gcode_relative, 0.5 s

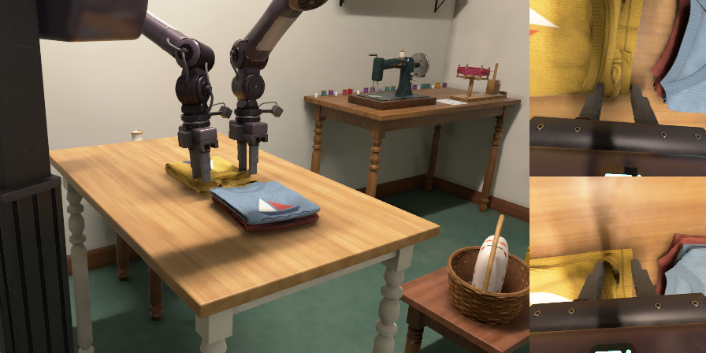R 451 -163 822, -8 -9 -99, -43 -90 11, 36. L 330 -104 822, 0 -12 -99, -44 -89 11, 36. Base. Camera -614 -771 1211, 84 44 -32, 48 -88 5

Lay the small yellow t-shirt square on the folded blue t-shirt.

T1 G91 G1 X-1.4 Y-2.5 Z17.6 A-1.2 B0.4 C0.1 S36.1
T2 G91 G1 X-1.5 Y-1.9 Z18.0 A-1.3 B0.4 C-0.1 S35.9
